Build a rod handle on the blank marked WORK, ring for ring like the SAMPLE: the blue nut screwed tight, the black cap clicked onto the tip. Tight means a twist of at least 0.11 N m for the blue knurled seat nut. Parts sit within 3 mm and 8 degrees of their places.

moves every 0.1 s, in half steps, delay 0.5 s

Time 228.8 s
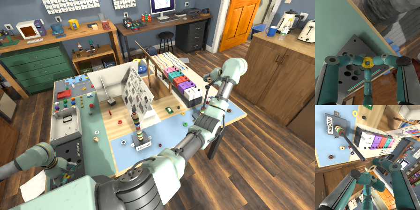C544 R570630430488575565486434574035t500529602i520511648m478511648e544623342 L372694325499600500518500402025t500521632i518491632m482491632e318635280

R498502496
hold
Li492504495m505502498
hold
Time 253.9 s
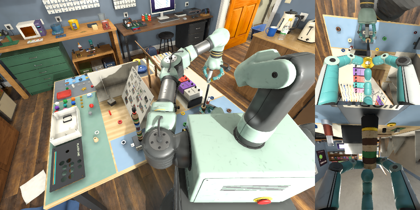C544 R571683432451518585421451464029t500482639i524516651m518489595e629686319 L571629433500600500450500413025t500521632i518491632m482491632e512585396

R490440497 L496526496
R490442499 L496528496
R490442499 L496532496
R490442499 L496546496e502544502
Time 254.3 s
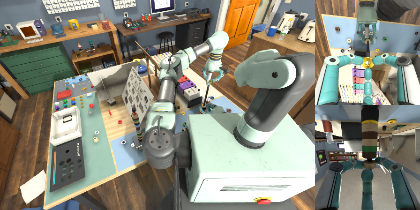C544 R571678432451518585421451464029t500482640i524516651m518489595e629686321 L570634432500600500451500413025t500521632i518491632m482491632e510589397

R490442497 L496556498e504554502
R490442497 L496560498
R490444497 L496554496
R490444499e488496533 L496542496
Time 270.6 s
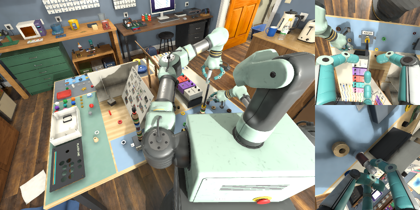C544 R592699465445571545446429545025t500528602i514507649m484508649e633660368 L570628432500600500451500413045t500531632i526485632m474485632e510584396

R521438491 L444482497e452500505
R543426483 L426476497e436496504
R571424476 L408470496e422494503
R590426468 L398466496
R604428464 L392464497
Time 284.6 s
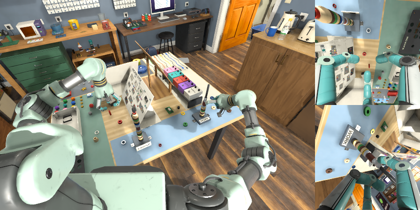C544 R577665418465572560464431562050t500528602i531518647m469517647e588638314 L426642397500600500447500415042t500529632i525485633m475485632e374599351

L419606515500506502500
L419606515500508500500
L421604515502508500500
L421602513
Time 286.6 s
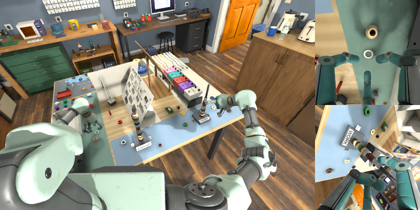C544 R578665418465572560464431562050t500528602i531518647m469517647e588638314 L381703407500600500436500423042t500529632i525485633m475485632e367638337

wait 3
L500516496
L498534494
L498548494
L500546496
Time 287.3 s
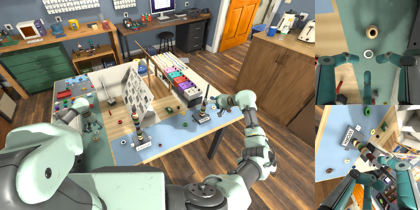C544 R578665418465572560464431562050t500528602i531518647m469517647e588638314 L381703407500600500436500423042t500529632i525485633m475485632e367638337

L500538496
L500528496
hold
L500504498
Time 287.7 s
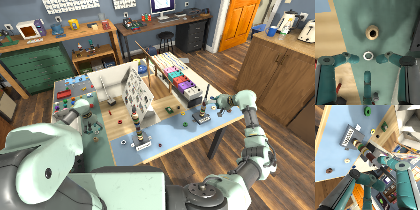C544 R578665418465572560464431562051t500528602i531518647m469517647e588638315 L381707407500600500436500423042t500529632i525485633m475485632e368639337

hold
hold
hold
Lt500495500i496502500m503502500
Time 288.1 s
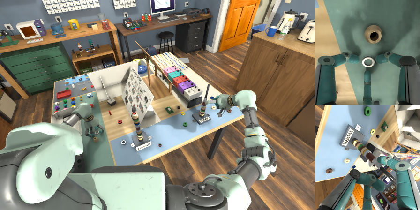C544 R578665418465572560464431562050t500528602i531518647m469517647e588638315 L381714406500600500436500423042t500529632i525485633m475485632e371642337

Lt500494500i496503500m504502500
Li496503500m504502500
Lt500497500i496503500m504502500
Lt500498500i495502500m504502500
Lt500497500i495502500m504503500
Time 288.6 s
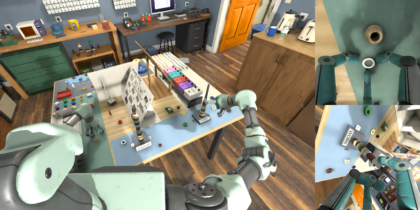C544 R578665418465572560464431562050t500528602i531518647m469517647e588638315 L381714407500600500436500423041t500528633i524486633m475486632e371642337

Lt500497500i495502500m504503500
Lt500497500i496503500m504503500
Lt500501499i499501499m501500499
Lt500499498i496502497m503502498
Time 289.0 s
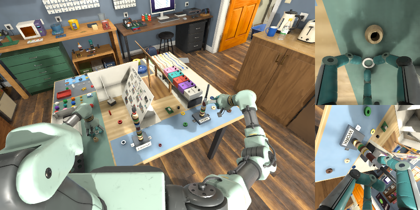C544 R578665418465572560464431562051t500528602i531518647m469517647e588638314 L381714407500600500436500423030t500523633i520489633m480488632e371642337

Lt500498498i495502496m504502497
R498496498 Li495502497m505502497
Lt500496498i495503497m505503497
Li494503496m506503496
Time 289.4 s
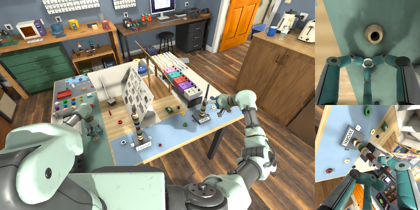C544 R578665418465572560464431562050t500528602i531518647m469517647e588638315 L381714407500600500436500423023t500521633i516491633m483490633e371642337

Lt500495498i493504496m507504496
hold
R498492498 L498496496
R498476498 L500482496
R498454498 L500468496
R500426496 L500456498
R498404496500498498500 L498456496
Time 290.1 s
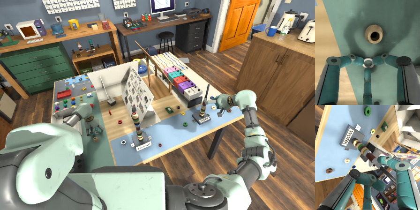C544 R578665418465572560464431562050t500528602i531518647m469517647e588638315 L381714407500600500436500423023t500521632i516491632m483490632e371642337

R492384495 L498468496
R482372493500496500500
R457374487498496500500
R433388480498496500500
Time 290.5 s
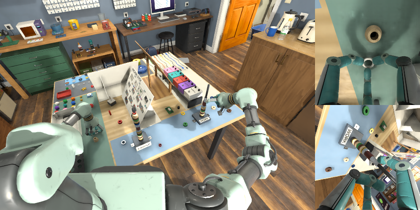C544 R578660418465572560464431562051t500528602i531518647m469517647e588637315 L381711407500600500436500423023t500521632i516491632m483490632e370641337

R404416472498496500500
R386444467500496500500
R372470464500496500500e485506517
R366484464500496500500
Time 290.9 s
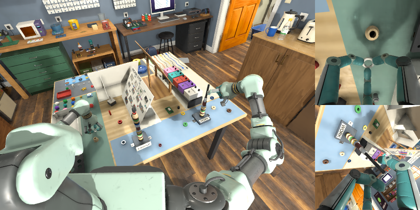C544 R576641418465572559462431562050t500528602i531518647m469517647e590628318 L381707406500600500436500423023t500521632i516491632m483490632e368639337

R364494464
R364496464500496500500
R363498462
R365496462498496500500e459506545
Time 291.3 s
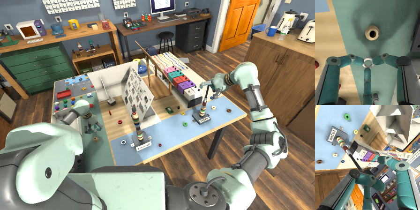C544 R560628413464573558461432562051t500528602i531518647m469517647e591621320 L381707406500600500436500423023t500521632i516491632m483490632e368639337

R365496462e451506551
R365496462498496500500e445502555
R365496462e439498558
R365496462500496500500e432494560
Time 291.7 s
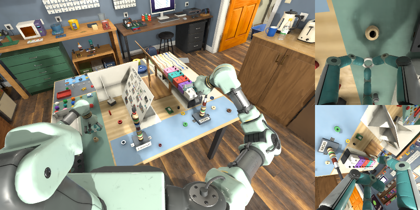C544 R537627408463573557460432561051t500528602i531518647m469517647e588623323 L381707406500600500436500423023t500521632i516491632m483490632e368639337

R365496462e426494561
R365496462500496500500e418490561
R367496462e414490559
R367496462498496500500e405486558
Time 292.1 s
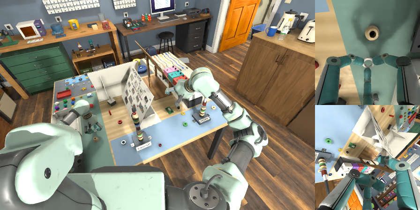C544 R511627401462574556458433561050t500528602i531518647m469517647e579623333 L381707406500600500436500423023t500521632i516491632m483490632e368639337

R367496462e401486554
R367496462e393482551
R367498462500498500500e389482545
R367500462500496500500e384486539
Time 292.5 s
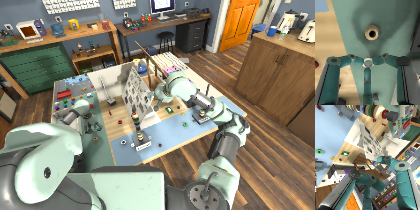C544 R490627396462574556457433560051t500528602i531518647m469517647e570622341 L381707406500600500436500423023t500521632i516491632m483490632e368639337

R370512464e384498529
R376530464500496500500e385520517
R394558469500496500500
R416586473
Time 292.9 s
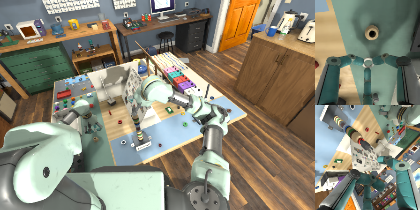C544 R467627390461574554457433560050t500528602i531518647m469517647e553618350 L381707407500600500436500423023t500521632i516491632m483490632e368639337

R447612481498496502500
R471624488 L504496498500500502500
R490632493500496500500
R498634496
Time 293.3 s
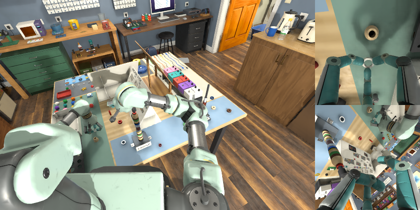C544 R444630384460575554455433559051t500528602i531518647m469517647e533616356 L381707406500600500436500423023t500521632i516491632m483490632e368640337

R502636496500496500500
R502636496
R502634496
R504630498500498500500
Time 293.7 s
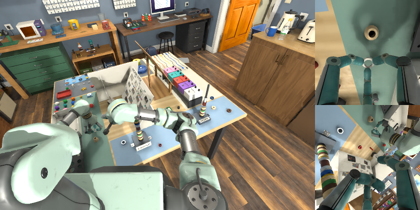C544 R435649381459575552454434559051t500528602i531518647m469517647e523630353 L381707407500600500436500423023t500521632i516491632m483490632e368639337

R504620498
R504604498500496500500
R502578496
R502554498
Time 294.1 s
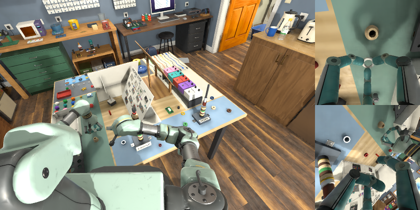C544 R434673381458575551453434559051t500528602i531518647m469517647e525647345 L381707407500600500436500423023t500521632i516491632m483490632e368639337

R502532498
R502518498
R502506498
hold
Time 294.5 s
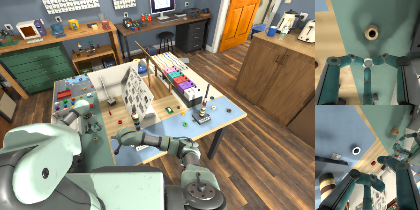C544 R434694381458576550452435558051t500528602i531518647m469517647e527658337 L381707407500600500436500423023t500521632i516491632m483490632e368639337

R502498498
R502498498
hold
hold
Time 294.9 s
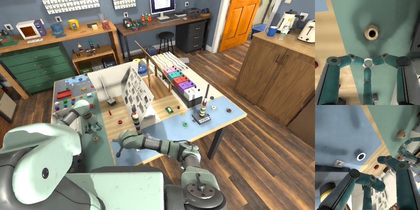C544 R434700381458576550451435558050t500528602i531518647m469517647e527661334 L381707407500600500436500423023t500521632i516491632m483490632e368639337

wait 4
L504496496t500495497i493503496m506504497
R504496498
hold
hold
hold
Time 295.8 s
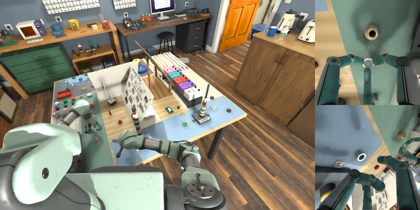C544 R434701381458576550451435558051t500528602i531518647m469517647e527661334 L381707407500600500436500423023t500521632i516491632m483490632e368639337

R506518498
R508536496
R508552496502500500500
R506552496
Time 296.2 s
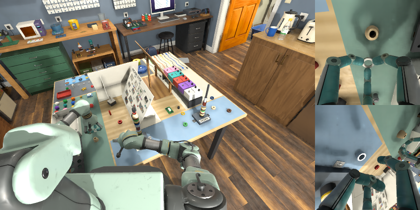C544 R435701381458576550451435558051t500528602i531518647m469517647e528661334 L381707406500600500436500423023t500521632i515491632m483490633e368639337

R504544496
R502532496
hold
hold
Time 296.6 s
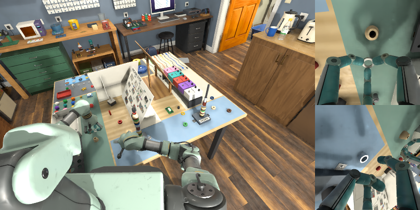C544 R435704381458576550451435558051t500528602i531518647m469517647e528662333 L381707406500600500436500423023t500521632i515491632m483490633e368639337

hold
R502498498
hold
Ri494497500m506497500
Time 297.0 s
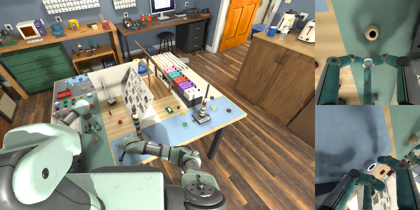C544 R436712381458575550451434557050t500528602i531518647m469517647e528665329 L381707406500600500436500423023t500521632i515491632m483490633e368639337

Ri496498501m504498501
Ri496498501m504498501
Ri496497500m505498500
Ri495497500m506497500
Ri495497500m506497500
Ri494497499m506496499
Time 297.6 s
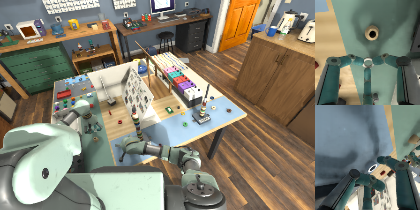C544 R436713381458575550451434557047t500528602i528516647m471516647e528666329 L381707406500600500436500423023t500521632i515491632m483490633e368639337

Ri494497499m506497499
Ri494497499m507496498
Ri494497499m508496498
Ri492497498m509496497
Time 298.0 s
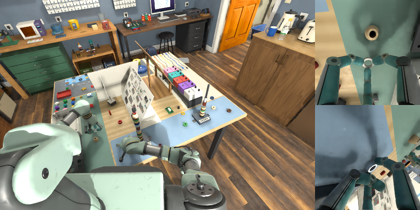C544 R436713381458575550451434557038t500528602i523513648m478513648e528666329 L381707406500600500436500423023t500521632i515491632m483490633e368639337

Ri491498497m510497496
Ri489498496m510498496
Ri489499496m511499496 Lm507504495
hold
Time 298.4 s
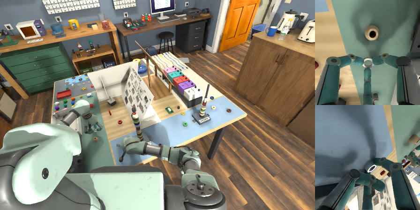C544 R435712381457575550451434557034t500528602i521511648m480511648e528666329 L381707406500600500436500423023t500521632i515491632m483490633e368639337

L504494498e514510503
Le522520501
L504496498e530528500
Le532530500
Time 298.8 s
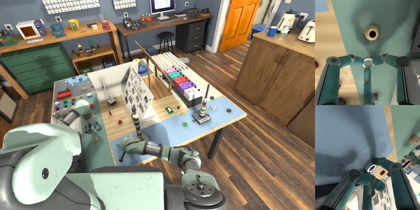C544 R435712381457575550451434557033t500528602i521511648m481510647e528666329 L381707406500600500436500423023t500521632i515491632m483490633e368639337

Le534530500
Le534528500
Le536524502
Le534520502
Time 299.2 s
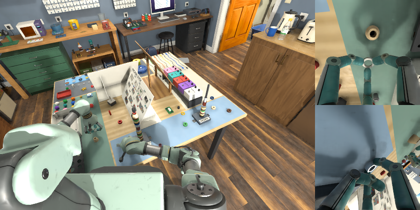C544 R436712381458575551451434557033t500528602i521511648m481510647e528666329 L381707407500600500436500423023t500521632i515491632m483490632e369641337

hold
hold
hold
hold
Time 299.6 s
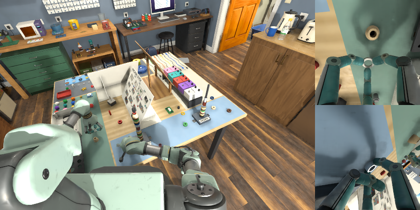C544 R436712381458575550451434557033t500528602i521511648m481510647e528666329 L381707407500600500436500423023t500521632i515491632m483490632e375648336

R502476498e503486514 L499482482500494500500
R502452496 L498468466500488500500
R502422494500498500500 L495450444500480500500
R499404490500496500500 L494438428500474500500
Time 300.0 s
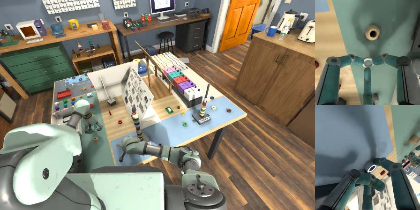C544 R436712381458575550451434557033t500528602i521511648m481510647e528666329 L381707407500600500436500423023t500521632i515491632m483490632e377649336

R499384488500494500500 L488428411500470500500
R499370484500492500500e503446546 L484422399500470500500e396476438
R499360482500492500500e501436552 L479426387500472500500e380454431
R499358480500492500500 L474432379498474500500e379440427
R499356480500492500500 L472442373496478498500e393442420
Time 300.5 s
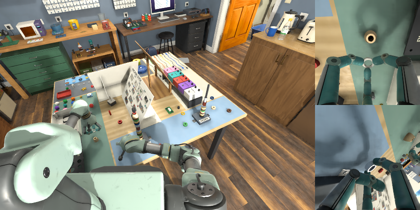C544 R436706380457575550451434557033t500528602i521511648m481510647e528663331 L381703402500600500441500419023t500521632i515491632m483490632e374652332

R499356480500490500500 L470446374496480498500e403442416
R501356480500490500500 L468452374496484498500e412442409
R505358482500492500500 L466456376498486498500e420440407
R517358485500492500500 L467460386498490498500e432442410
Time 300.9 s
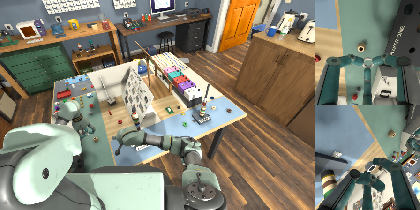C544 R435686378455575549449434555033t500528602i521511648m481510647e529656338 L378691387499600502456501410023t500521632i515491632m483490632e357650321

R533362490500490500500 L472466400498490498500
R558370498500490500500 L479472421
R578382505498490500500 L484478441498494500500
R599398506498490500500e586426497 L492486464
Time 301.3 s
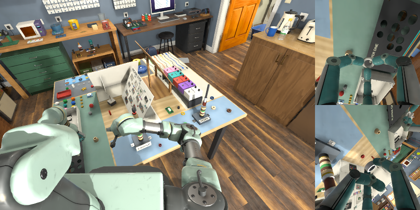C544 R435661375453575546446434552033t500528602i521511648m481510647e528642348 L372682366499600501467501406023t500521632i516491633m483490632e339640306

R613412505498490500500e599446484 L497492482
R624434498500492500500e608468471
R628454488500492500500
R621474480500492500500
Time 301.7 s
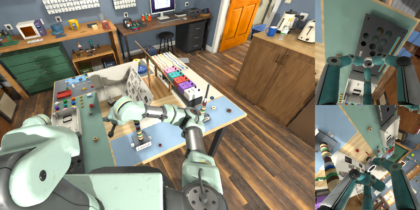C544 R439638373450575544444434549033t500528602i521511648m481510647e532623355 L367676348500600501473501404023t500521632i516491633m483490632e328630290

R609486475500492500500
R589498476500494498500
R567502480500496498500
R539502488
